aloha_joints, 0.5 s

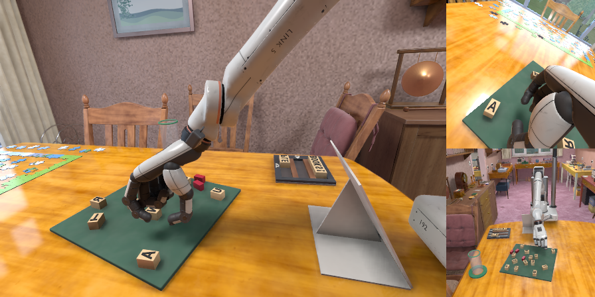R joints 6 30 107 58 17 -67, 708 13 60, -1 18 -98, 100 3 0, 22, tips 24 36 155, 24 97 156, 8 62 105, -14 57 94, -30 56 85. Torso joints 578. Base. Camera 471 361 376, 23 -91 -35, -97 -23 -4
[0.112, 0.525, 1.865, 1.017, 0.300, -1.162, 0.16, 0.024, 0.036, 0.155, 0.024, 0.097, 0.156, 0.008, 0.062, 0.105, -0.014, 0.057, 0.094, -0.030, 0.056, 0.085, 0.578, 0.000, 0.000, 0.000]

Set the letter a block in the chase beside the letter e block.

[0.020, 0.534, 1.876, 1.063, 0.233, -1.110, 0.16, 0.024, 0.036, 0.155, 0.023, 0.097, 0.157, 0.008, 0.062, 0.106, -0.014, 0.057, 0.093, -0.030, 0.056, 0.085, 0.578, 0.000, 0.000, 0.000]
